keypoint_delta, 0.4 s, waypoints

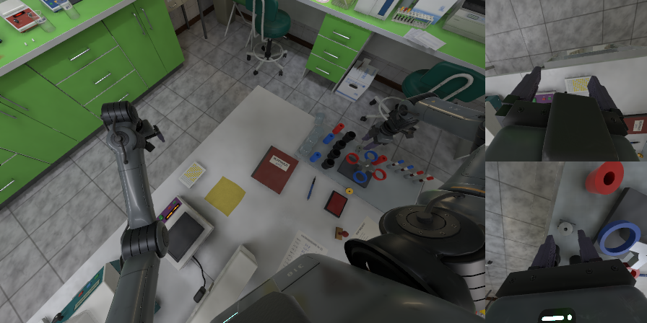R 633 736 386, 0 100 0, -14 0 -99, 45. L -379 585 304, -16 98 7, 84 10 53, 94. Camera 813, 0 93 36, 100 0 0

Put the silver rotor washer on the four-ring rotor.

R500531500500500500501501500 L500500500
